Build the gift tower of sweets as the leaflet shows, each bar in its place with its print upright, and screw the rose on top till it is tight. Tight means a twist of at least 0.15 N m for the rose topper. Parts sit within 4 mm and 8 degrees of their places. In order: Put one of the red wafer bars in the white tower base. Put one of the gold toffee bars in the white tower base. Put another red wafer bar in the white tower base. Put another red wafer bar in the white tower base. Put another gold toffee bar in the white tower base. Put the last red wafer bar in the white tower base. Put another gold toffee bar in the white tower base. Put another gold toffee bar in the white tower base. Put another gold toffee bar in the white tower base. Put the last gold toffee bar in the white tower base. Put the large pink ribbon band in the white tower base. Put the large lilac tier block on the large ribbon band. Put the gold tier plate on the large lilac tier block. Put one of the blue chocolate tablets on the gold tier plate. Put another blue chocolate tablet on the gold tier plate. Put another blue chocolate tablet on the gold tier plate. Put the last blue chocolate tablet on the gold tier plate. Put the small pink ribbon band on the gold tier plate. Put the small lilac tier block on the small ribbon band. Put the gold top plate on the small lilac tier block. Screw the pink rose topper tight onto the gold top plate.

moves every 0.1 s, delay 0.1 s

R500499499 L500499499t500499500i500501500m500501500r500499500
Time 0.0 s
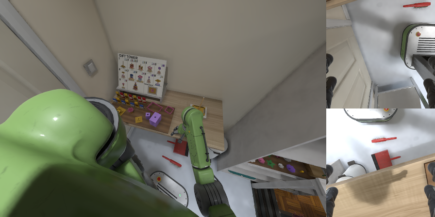C553 R532664316500600500416500554126t518426647i518574647m482574647r482426647e544629245 L420664326500600500584500446126t518574647i518426647m482426647r482574647e467619268 E533553

Rt500506500i500494500m500494500r500506500 L506499509500504500500t500494500i500506500m500506500r500494500
Rt500512500i500489500m500489500r500511500 L515499525500511500500t500488500i500512500m500512500r500488500
Rt500511500i500489500m500489500r500511500 L524500537500516500500t500489500i500512500m500512500r500488500
R501500499t500509499i500489499m500489499r500511499 L529500541501518500500t500491500i500511500m500511500r500489500
Rt500506500i500489500m500489500r500511500 L533499541501518500500t500494500i500511500m500511500r500489500
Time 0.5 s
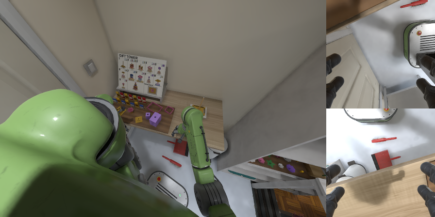C553 R532664317500600500416500554106t518439647i518561647m482561647r482439647e544629246 L429664341500600499571500430105t518561647i518440647m482440647r482560647e463619274 E533553

Rt500505500i500489500m500489500r500511500 L537498539501518500500t500495500i500511500m500511500r500489500
Rt500506500i500488500m500488500r500512500 L540498535501517499500t500495500i500511500m500511500r500489500e498501522
Rt500507500i500489500m500489500r500511500 L542499532501517499500t500493500i500511500m500511500r500489500e501502523
Rt500508500i500489500m500489500r500511500 L543499530501516499500t500492500i500511500m500511500r500489500e503500522
Rt500508500i500488500m500488500r500512500 L545499528501516499500t500491500i500512500m500512500r500488500e506499522
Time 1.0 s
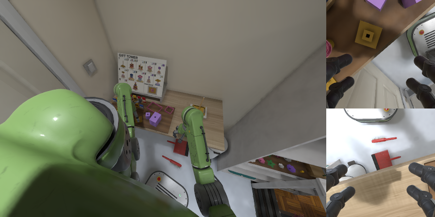C553 R532663316500600500416500554079t518449647i518544647m482544647r482456647e544628245 L450663360500600499545500411079t518551647i518456647m482456647r482544647e463618286 E533553

Rt500508500i500488500m500488500r500512500e500499501 L548499523501516499500t500491500i500512500m500512500r500488500e508500520
Rt500509500i500488500m500488500r500512500 L550498518501516500500t500491500i500512500m500512500r500488500
Rt500509500i500488500m500488500r500512500 L551499509501516500500t500492500i500512500m500512500r500488500
Rt500511500i500488500m500488500r500512500 L553499499501516499500t500490500i500512500m500512500r500488500
Rt500512500i500488500m500488500r500512500 L553499492501516499500t500488500i500512500m500512500r500488500
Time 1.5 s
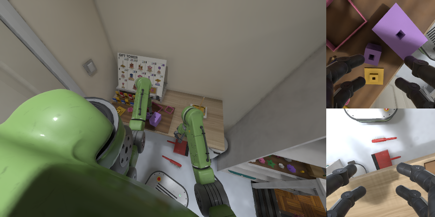C553 R532663316500600500416500554047t518463647i518526647m482526647r482474647e544628245 L477663368499600500517500401048t518537647i518474647m482474647r482526647e469617293 E533553

Rt500512500i500494500m500494500r500506500 L553499488500516499500t500488500i500506500m500506500r500494500
Rt500512500i500495500m500495500r500505500 L552499484500516499500t500487500i500505500m500505500r500495500
Rt500504499i500497499m500497499r500503499 L550499481500516499500t500498499i500504499m500504499r500496499
Rt500508497i500485495m500485495r500515495 L541499472500515499500t500491497i500516495m500516495r500485495
Rt500503500i500499500m500499500r500501500 L528500459500513499500t500496500i500501500m500501500r500499500
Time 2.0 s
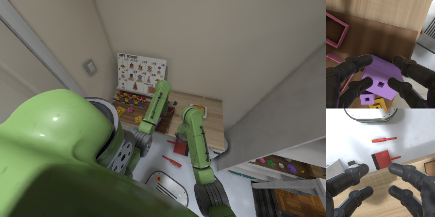C553 R532663316500600500416500554023t518477646i518516646m482516646r482484646e544628245 L503663359499600500487500401023t518523646i518485646m482485646r482515646e474616289 E533553

Rt500503501 L517501449500512499500t500496501
Rt500501501 L510502446499512499500t500500501i500494502m500494502r500506502
Rt500504499i500494498m500494498r500506498 L503506446499511500500t500499500i500496501m500496501r500504501
Rt500502500i500501500m500501500r500499500 L497511447499510500500r500502500
L488518452499507500500r500501500
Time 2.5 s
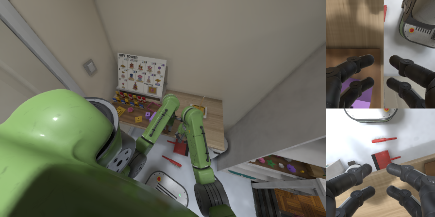C553 R532664315500600500416500554015t518483646i518513645m482513645r482487645e544629245 L509665333501600501468501405020t518519646i518482647m482482647r482518647e466618270 E533553

L478528454
L472538455
L471545455
L477540464
L479542469
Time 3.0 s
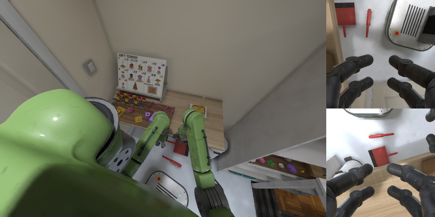C553 R532662317500600504415498553019t518482646i518517646m482517646r482483646e544631243 L498680314503600495467496406021t518518646i518482647m482482647r482518647e456620255 E533553

L480543473
L482545476
L484546478
L485547478
L486545480
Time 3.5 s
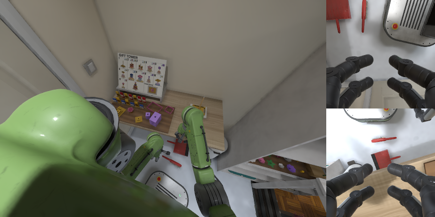C553 R532663317500600500416500554019t518482646i518517646m482517646r482483646e544628246 L488707300500600500464500407021t518518646i518482647m482482647r482518647e444623240 E533553

L487543483
L490538486
L493529489
L496517493
L498507497
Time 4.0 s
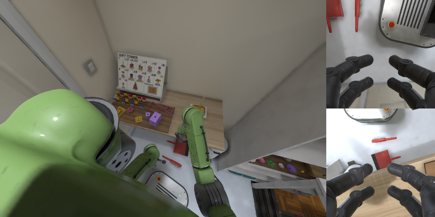C553 R532663317500600500416500554019t518482646i518517646m482517646r482483646e544628246 L483725293500600500464500407021t518518646i518482647m482482647r482518647e443626239 E533553

hold
hold
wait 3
R500499498
hold
hold
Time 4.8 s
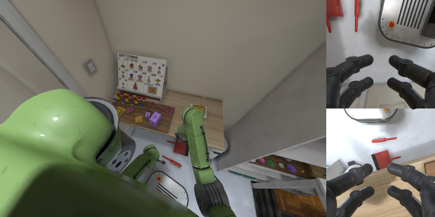C553 R532663316500600500416500554019t518482646i518517646m482517646r482483646e544628246 L483726293500600500464500407021t518518646i518482647m482482647r482518647e443626238 E533553

hold
R501490500
R501482500t500504499i500494498m500494498r500506498
R500481499t500502500i500499500m500499500r500501500
R500486498t500504499i500494498m500494498r500506498
R500492498t500499501i500502501m500502501r500498501
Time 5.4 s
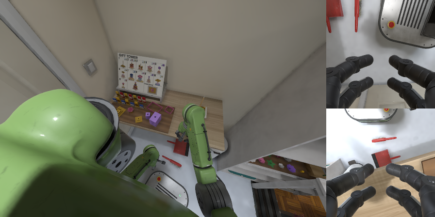C553 R532657316500600500416500554014t518485646i518515645m482515645r482485645e544622246 L483726293500600500464500407021t518518646i518482647m482482647r482518647e443626238 E533553

hold
hold
Ri500501501m500501501r500499501
hold
B501504503
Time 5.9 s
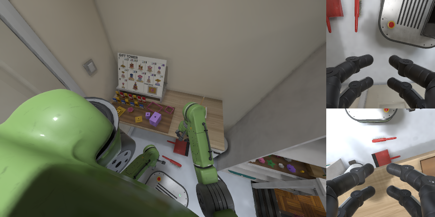C553 R532655316500600500416500554016t518484647i518516647m482516647r482484647e544620245 L483726293500600500464500407021t518518646i518482647m482482647r482518647e443626238 E533553

B504512508
B507522514
B509531520
R496501505 B510538526
B512545530
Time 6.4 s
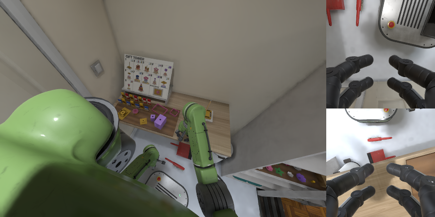C553 R532655317500600500416500554016t518484647i518516647m482516647r482484647e543621247 L482726294500600500464500407021t518518646i518482647m482482647r482518647e442626239 E533553

L499500500 B514551534
B515555537
B516558539
B516560540
B516561541
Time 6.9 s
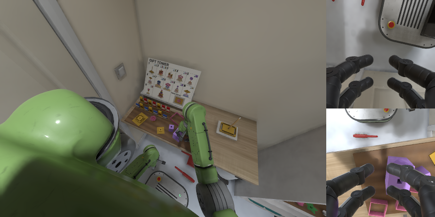C553 R532655316500600500416500554016t518484647i518516647m482516647r482484647e544620246 L482726293500600500464500407021t518518646i518482647m482482647r482518647e442626238 E533553

B516560541
B516559539
B515555536
B514550533
B512544530
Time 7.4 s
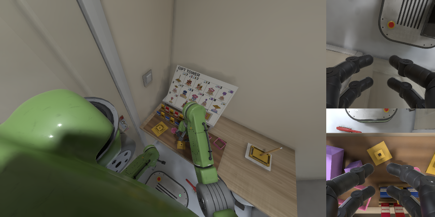C553 R533655316500600500416501554016t518484647i518516647m482516647r482484647e545620244 L483726292500600500464500407021t518518646i518482647m482482647r482518647e443626237 E533553

B510537525
B509529520
B507520514
B504511508
hold
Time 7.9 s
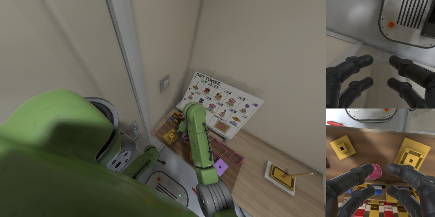C553 R533655315500600500416501554016t518484647i518516647m482516647r482484647e545620244 L484726292500600500464500407021t518518646i518482647m482482647r482518647e443626237 E533553

hold
hold
hold
hold
hold
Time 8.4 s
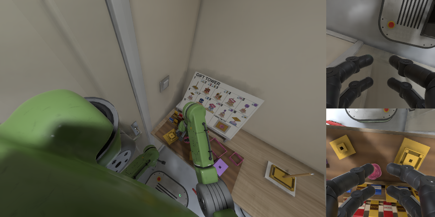C553 R532655317500600500416500554016t518484647i518516647m482516647r482484647e544620246 L482726293500600500464500407021t518518646i518482647m482482647r482518647e442626239 E533553

hold
hold
hold
hold
R500503499e500504500 L500503499e500504500
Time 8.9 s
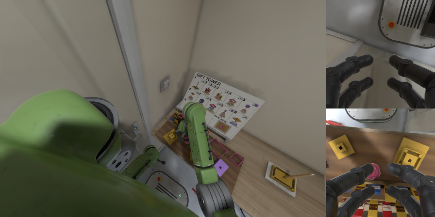C553 R532655316500600500416500554016t518484647i518516647m482516647r482484647e544620246 L483726293500600500464500407021t518518646i518482647m482482647r482518647e443626238 E533553

R500511499e500511500 L500511500e500511500
R500519500e500519500 L500519500e500518501
R500524500e500524500 L500524500e500522501
R501524500e500525500 L500525499e500524500
R501522499e500522500 L500522499e500523500
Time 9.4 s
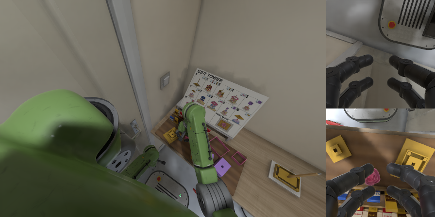C553 R532656316500600500416500554016t518484647i518516647m482516647r482484647e544621246 L483727293500600500464500407021t518518646i518482647m482482647r482518647e443627239 E533553

R501516499e500517500 L501515499e499519499
R500507499
L500501499
L500500500
hold
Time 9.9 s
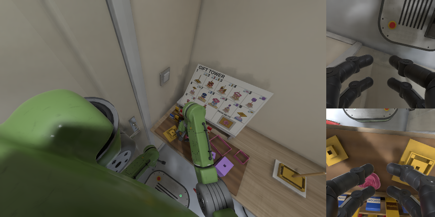C553 R532656316500600500416500554016t518484647i518516647m482516647r482484647e544621246 L483726293500600500464500407021t518518646i518482647m482482647r482518647e443627238 E533553

hold
E499500
E484500
E456500
E421500
E392500
